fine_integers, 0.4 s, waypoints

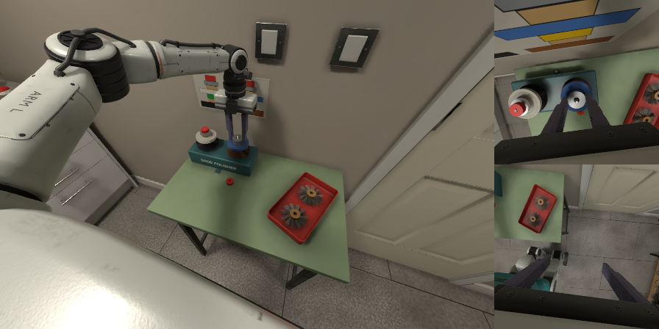R 320 -312 373, 0 0 -100, 0 -100 0, 128. L 595 253 151, 0 0 -100, 7 -100 0, 42. Base. Head 22 48. Camera 143 30 546, 62 25 -74, 38 -93 0
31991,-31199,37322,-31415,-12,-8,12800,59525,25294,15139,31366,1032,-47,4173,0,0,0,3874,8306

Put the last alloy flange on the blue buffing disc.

31984,-31206,37322,-31414,-11,-8,12800,59515,25278,14865,31364,1033,-21,6073,-17,0,1,3868,8304
